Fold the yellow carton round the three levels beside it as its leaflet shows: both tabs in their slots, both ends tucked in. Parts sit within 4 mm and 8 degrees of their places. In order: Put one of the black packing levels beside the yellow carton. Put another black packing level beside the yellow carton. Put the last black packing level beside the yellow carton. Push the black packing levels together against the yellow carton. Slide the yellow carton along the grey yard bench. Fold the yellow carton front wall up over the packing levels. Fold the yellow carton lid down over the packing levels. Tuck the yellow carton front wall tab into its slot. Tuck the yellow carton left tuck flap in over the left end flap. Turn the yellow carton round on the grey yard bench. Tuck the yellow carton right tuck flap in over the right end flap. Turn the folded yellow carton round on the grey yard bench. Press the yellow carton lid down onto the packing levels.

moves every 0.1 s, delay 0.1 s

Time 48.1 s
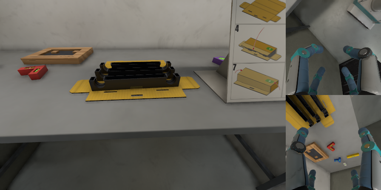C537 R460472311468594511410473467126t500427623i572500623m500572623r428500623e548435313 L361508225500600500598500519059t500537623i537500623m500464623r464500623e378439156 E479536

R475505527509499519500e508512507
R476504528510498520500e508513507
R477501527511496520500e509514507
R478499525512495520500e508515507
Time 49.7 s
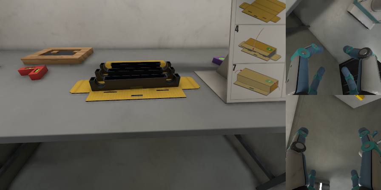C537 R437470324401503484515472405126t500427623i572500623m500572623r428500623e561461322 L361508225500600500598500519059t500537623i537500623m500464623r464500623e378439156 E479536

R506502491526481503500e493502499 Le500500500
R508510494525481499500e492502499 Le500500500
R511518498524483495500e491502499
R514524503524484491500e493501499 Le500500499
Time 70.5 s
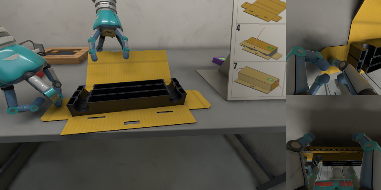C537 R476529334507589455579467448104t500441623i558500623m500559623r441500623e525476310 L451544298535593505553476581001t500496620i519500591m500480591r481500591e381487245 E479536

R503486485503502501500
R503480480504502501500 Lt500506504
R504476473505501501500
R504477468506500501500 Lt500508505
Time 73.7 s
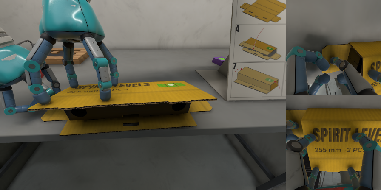C537 R475527289503596471576479439103t500442623i558500623m500559623r441500623e545472320 L451544298535594505553476581005t500499623i519500591m500480591r481500591e381486245 E479536

R499503501502500500500
R499503501507500501500 Lt500520508
R500503500511499501500t500500499i501500500
R500503501514500501500t500502500r501500501 Lt500521508
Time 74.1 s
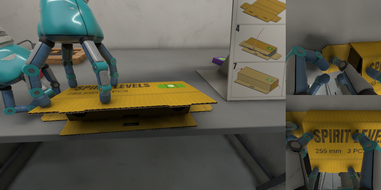C537 R475528289502597478576484437107t500439623i559500623m500559623r440500623e544471319 L451544297535594505554476581005t500499623i519500591m500480591r481500591e381486245 E479536

R500503500515500501500r502500501
R500503500516500502500r503500501
R500503500516500501500t500501500r504500501
R500504500515500501500r505500501 Lt500521508
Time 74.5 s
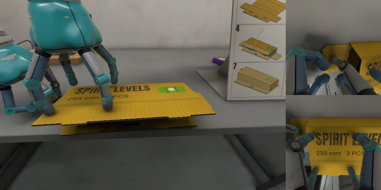C537 R475530289499600500577501436105t500441623i559500623m500559623r439500623e541466319 L451544297535594505554476581005t500499623i519500591m500480591r481500591e381486245 E479536

R500505500515500501500
R500505501515500501500r505500501 Lt500522508
R500505500515500501500
R500505501514500501500 Lt500522507
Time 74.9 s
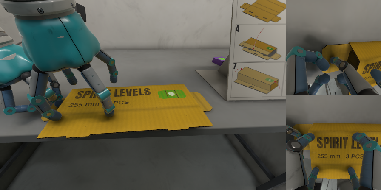C537 R475532289497597522576516438104t500441623i559500623m500559623r441500623e536463316 L451544297535594505554476581005t500499623i519500591m500480591r481500591e381486245 E479536

R500507504513500500500
R500509511513500500500
R500511515512501500500r504500501 Lt500517506
R500512514m500498502 Lt500515506
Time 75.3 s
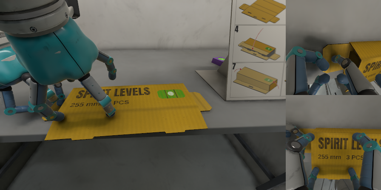C537 R474531290495592538577528442105t500441623i559500623m500560622r441500623e531460314 L450544298535594505553476581010t500504624i519500591m500480591r481500591e381486245 E479536

R500512511505501499500 Lt500514506
Rm500497503 Lt500513506
R501512510505502500500 Lt500512506
Rm500496503r503500502
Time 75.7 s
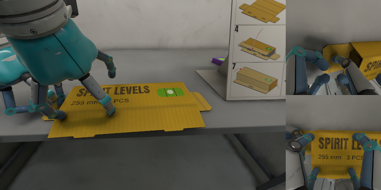C537 R474531291496592539577528443106t500441623i559500623m500561622r442500622e530460314 L450544298535594505553476581009t500503623i519500591m500480591r481500591e381486245 E479536

Lt500512506
R501510507504501500500m500496503r504500503 Lt500514506
R502503500503501500500 Lt500513506
R503501492502501500500m500496502 Lt500512506
R503508486503500500500m500496501 Lt500512506
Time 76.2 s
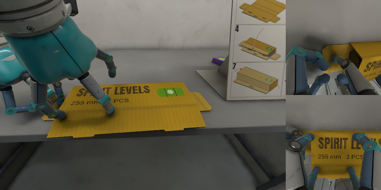C537 R474531290496592539576528442104t500441623i559500623m500559624r441500624e530459313 L451544298535594505553476581008t500502623i519500591m500480591r481500591e381486245 E479536

R502513489504500500500r502500501 L500508500t500512506
R501514500r499500500
R501512508503500499500m500502500r496500500
R501510508m500503499r495500499
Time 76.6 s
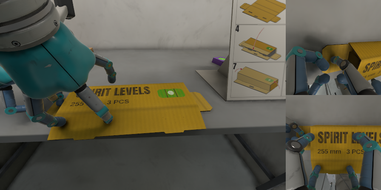C537 R475532287496591542576530442100t500441623i559500623m500555624r447500625e527460312 L451544298535594505553476581007t500501624i519500591m500480591r481500591e381486245 E479536

R501510506m500504499r493500499 Lt500512505
Rr492500499 Lt500511505
Rm500505500r491500499
Rr490500499 Lt500511505
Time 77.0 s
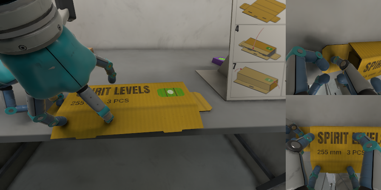C537 R475533287495591542576531443100t500441623i559500623m500555623r447500623e527461312 L451544298535594505553476581007t500501624i519500591m500480591r481500591e381486245 E479536

R501506504m500506500r490500499
R502501502501500500500m500506500r493500499 Lt500510504
R502497500500500500500m500507500r496500500
R501496498500500500500m500507500r498500500
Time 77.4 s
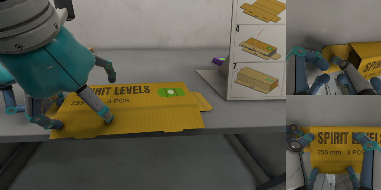C537 R475532287497591542576530442101t500442623i559500623m500556623r438500622e527460311 L451544298535594505553476581006t500501624i519500591m500480591r481500591e381486245 E479536

R500496496r500500501 Lt500510505
R500499494m500499500r502500501
R500503494m500497500r502500501
R500507497m500497500r503500500 Lt500509505
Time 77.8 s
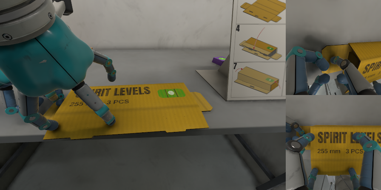C537 R475531285497591542576530442107t500441623i559500623m500562623r437500623e527460311 L451544298535594505553476581006t500500623i519500591m500480591r481500591e381486245 E479536

R501510500m500498500
R501512502r502500500
R501511505m500499500
R500511507
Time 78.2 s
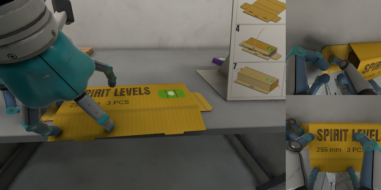C537 R475534285496591542576530442104t500441623i559500623m500559623r440500623e526462311 L451544298535594505553476581006t500500623i519500591m500480591r481500591e381486245 E479536

R500510508r502500501
Rm500499501 Lt500509504
R501505505r503500501
hold
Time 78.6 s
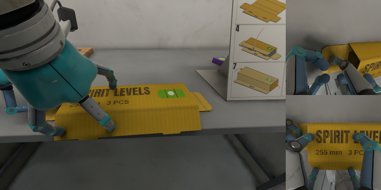C537 R475536286496591541576529442105t500441623i559500623m500559622r440500623e527463311 L451544298535594505553476581006t500500623i519500591m500480591r481500591e381486245 E479536

Rm500498502
R501504506 Lt500508504
R500503508r504500501
R500502511
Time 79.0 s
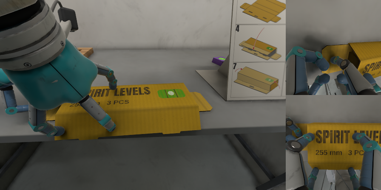C537 R475536286497591541576529442105t500441623i559500623m500560623r440500623e527463311 L451544298535594505553476581006t500501623i519500591m500480591r481500591e381486245 E479536

R500501512 Lt500507504
R500501511m500496501r505500501
hold
hold
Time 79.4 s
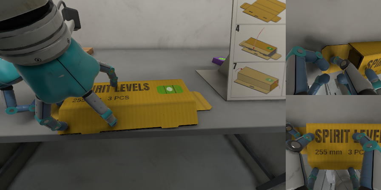C537 R475536289497591541576529442105t500441623i559500623m500560624r440500623e528463312 L451544298535594505553476581006t500500623i519500591m500480591r481500591e381486245 E479536

Rm500495500r506500501
Lt500507504
R500501505
R500500507r507500501
R500499509501500500500m500495501
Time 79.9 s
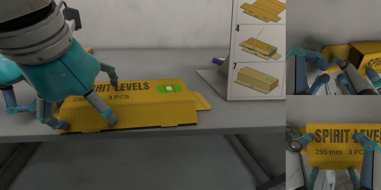C537 R475536290496591541576529442105t500441623i559500623m500560623r440500623e528463312 L451544298535594505553475581006t500500623i519500591m500480591r481500591e381486245 E479536

R500499510m500494501
R499500510r508500501
R499501510
R500501509r508500501
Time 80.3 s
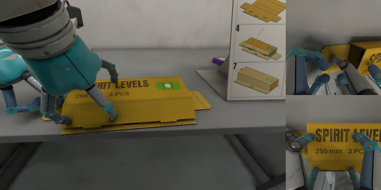C537 R474535292496591541577529443105t500441623i559500623m500560623r440500623e530462313 L451544298535594505553475581006t500500623i519500591m500480591r481500591e381486245 E479536

R500501508m500493501 Lt500507503
Rr509500501
Lt500506503
hold
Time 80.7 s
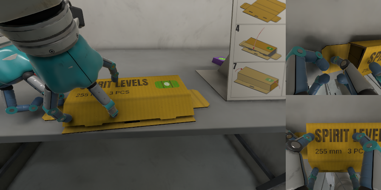C537 R475535293496591541577529443103t500441623i559500623m500558623r440500623e531462314 L451544298535594505553475581007t500501623i519500591m500480591r481500591e381486245 E479536

R500501505t500493500i507500500m500502501r502500502
R502501506501501500500t500486500i514500500m500512501r493500503 Lt500505503
R503501507500501500500m500514500r491500502
R504502507499500499500m500511499r491500501
R504502506499500499500m500505499r495500500 Lt500505503
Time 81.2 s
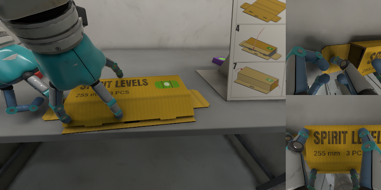C537 R475535294495592540577529443126t500428623i572500623m500571624r431500624e532462314 L451544298535594505553475581006t500500623i519500591m500480591r481500591e381486245 E479536

R504502505499500499500r497500499
R504502504499500499500
R504501504499500499500
R504501505
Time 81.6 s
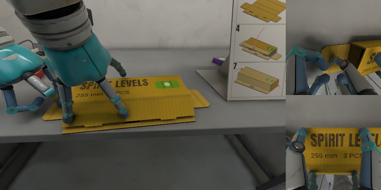C537 R477535295495593537577527443126t500427623i573500623m500574623r426500624e535462316 L451544298535593505553475581006t500500623i519500591m500480591r481500591e381486245 E479536

R504501504m500499500r502500499
Lt500504503
Rm500498500r505500499
hold
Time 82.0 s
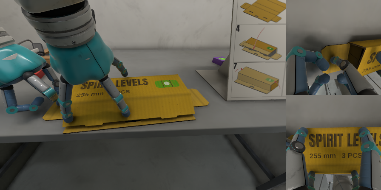C537 R478535296495593537577527443126t500427623i573500623m500574623r424500622e536462316 L451544298535593505553475581006t500500623i519500591m500480591r481500591e381486245 E479536

Rm500498501r506500501
Lt500505503
Rt500489494i511500494 Lt500506503
Rt500478486i516500491
Rt500477484i516500490r504500502
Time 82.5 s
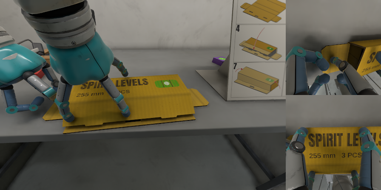C537 R478535296496593537577526443126t500425622i575500622m500573623r426500621e536462316 L451543298535593505553475581005t500500624i519500591m500480591r481500591e381486245 E479536

Ri514500490
Ri511500491
Rr503500501 Lt500506502
Lt500507502
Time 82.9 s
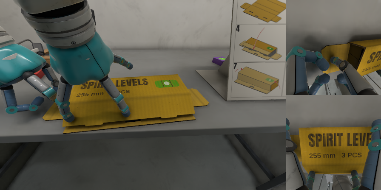C537 R478535296496593537577526443126t500402606i594500611m500573623r426500621e536462316 L451543298535593505553475581006t500500624i519500591m500480591r481500591e381486245 E479536

Rm501499501 Lt500506502
hold
hold
R501503504495499499500 Lt500504503
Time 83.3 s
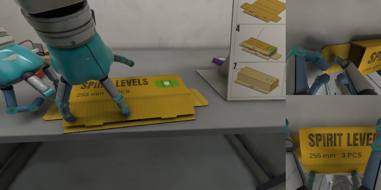C537 R478535296496593537577526442126t500402606i597500607m500573623r426500621e536462316 L451544298535593505553475581007t500501623i519500591m500480591r481500591e381486245 E479536

R501506506489498498500
R501507507487498498500
R501507506487499499500
R501508505488500499500 Lt500504503
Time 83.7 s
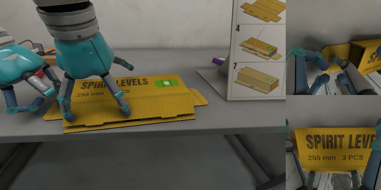C537 R478537297497598521579515440126t500402606i597500607m500574623r426500621e540464318 L451544298535593505553475581006t500501623i519500591m500480591r481500591e381486245 E479536

R501507505489499498500
R501505504493499499500
Rm500498501
R502502502
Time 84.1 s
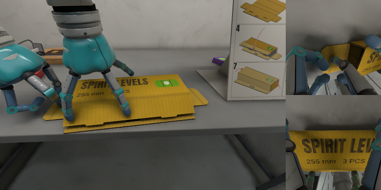C537 R477539298499600508579505439126t500402606i597500607m500574623r426500621e544468319 L451544298535593505553475581006t500500623i519500591m500480591r481500591e381486245 E479536

hold
Rt500516512i477500514m500495500r509500502
R501502502500499500500t500531517i470500516m500494500r510500502 Lt500504502
R501502503499499500500r510500502
R501502503t500514508i485500509m500492501r511500502
